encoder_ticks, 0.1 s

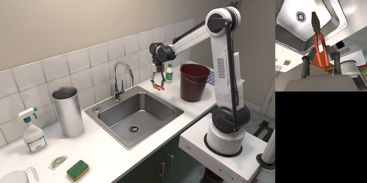R joints 97 20 128 8 108 25, 2 -506 217, 18 29 -94, -86 51 -1, 38. Torso joints 419. Camera 874 282 922, -55 -64 -54, -75 66 0
3153,2278,3501,2145,3274,2331,38,419

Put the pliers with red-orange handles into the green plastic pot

3232,2317,3460,2181,3294,2403,0,419
